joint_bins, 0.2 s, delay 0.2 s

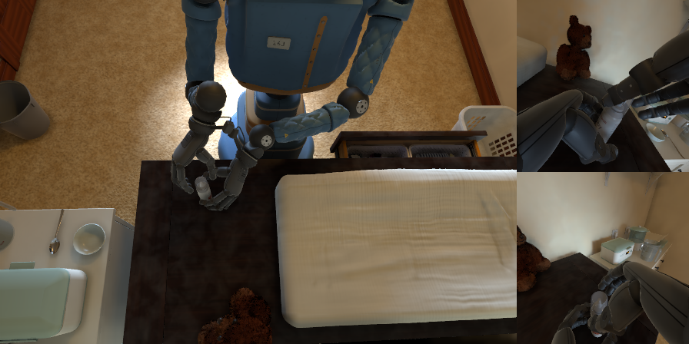R joints 25 8 -8 129 164 107 -108, 519 -272 141, 48 25 -84, 46 -89 0, 51, tips 17 13 124, 27 80 125, 6 80 125, -16 80 121. L joints 50 -9 -72 72 -4 -41 119, 522 -267 62, 11 -86 -50, -99 -13 0, 53, tips 17 -12 124, 27 -81 125, 6 -82 124, -16 -82 121. Torso joints 388. Camera 786 -175 913, -35 7 -93, 4 100 6

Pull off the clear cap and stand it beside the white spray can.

128 128 128 128 128 128 128 108 128 133 128 128 124 128 128 124 128 128 124 128 128 128 128 128 128 128 128 117 128 124 128 128 132 128 128 132 128 128 132 128 128
